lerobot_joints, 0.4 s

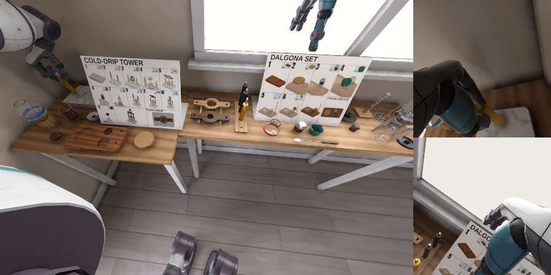R joints 117 38 -61 103 68 -88 40, 781 -78 382, -1 1 -100, 94 34 0, 119, tips 21 -14 152, 30 130 154, 6 130 155. L joints -25 107 30 59 78 -83 113, 560 961 132, 0 0 -100, 60 -80 0, 5, tips 21 -39 153, 25 -76 154, 9 -54 85. Torso joints 378. Base. Camera 220 25 555, 52 19 -83, 35 -94 0
{"right_j1.pos": 117.1, "right_j2.pos": 38.0, "right_j3.pos": -61.3, "right_j4.pos": 102.9, "right_j5.pos": 68.1, "right_j6.pos": -88.1, "right_j7.pos": 39.7, "right_grip.pos": 100, "right_thumb_x.pos": 21.3, "right_thumb_y.pos": -13.6, "right_thumb_z.pos": 151.9, "right_index_x.pos": 29.9, "right_index_y.pos": 129.6, "right_index_z.pos": 153.6, "right_middle_x.pos": 5.8, "right_middle_y.pos": 130.3, "right_middle_z.pos": 154.5, "left_j1.pos": -25.4, "left_j2.pos": 107.3, "left_j3.pos": 29.6, "left_j4.pos": 59.2, "left_j5.pos": 77.7, "left_j6.pos": -83.3, "left_j7.pos": 112.5, "left_grip.pos": 4, "left_thumb_x.pos": 21.2, "left_thumb_y.pos": -39.3, "left_thumb_z.pos": 152.5, "left_index_x.pos": 24.7, "left_index_y.pos": -75.6, "left_index_z.pos": 153.8, "left_middle_x.pos": 8.6, "left_middle_y.pos": -54.4, "left_middle_z.pos": 84.9, "t1.pos": 378.3, "forward.pos": 0.0, "left.pos": 0.0, "turn_left.pos": 0.0}

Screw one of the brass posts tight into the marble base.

{"right_j1.pos": 117.1, "right_j2.pos": 38.0, "right_j3.pos": -61.3, "right_j4.pos": 103.0, "right_j5.pos": 68.0, "right_j6.pos": -88.1, "right_j7.pos": 39.8, "right_grip.pos": 100, "right_thumb_x.pos": 21.2, "right_thumb_y.pos": -13.5, "right_thumb_z.pos": 151.9, "right_index_x.pos": 30.0, "right_index_y.pos": 129.5, "right_index_z.pos": 153.6, "right_middle_x.pos": 5.7, "right_middle_y.pos": 130.2, "right_middle_z.pos": 154.5, "left_j1.pos": -9.8, "left_j2.pos": 94.6, "left_j3.pos": 27.6, "left_j4.pos": 71.3, "left_j5.pos": 59.7, "left_j6.pos": -73.2, "left_j7.pos": 87.9, "left_grip.pos": 0, "left_thumb_x.pos": 24.5, "left_thumb_y.pos": -63.0, "left_thumb_z.pos": 144.7, "left_index_x.pos": 27.8, "left_index_y.pos": -54.3, "left_index_z.pos": 146.8, "left_middle_x.pos": 8.6, "left_middle_y.pos": -54.4, "left_middle_z.pos": 79.7, "t1.pos": 378.4, "forward.pos": 0.0, "left.pos": 0.0, "turn_left.pos": 0.0}
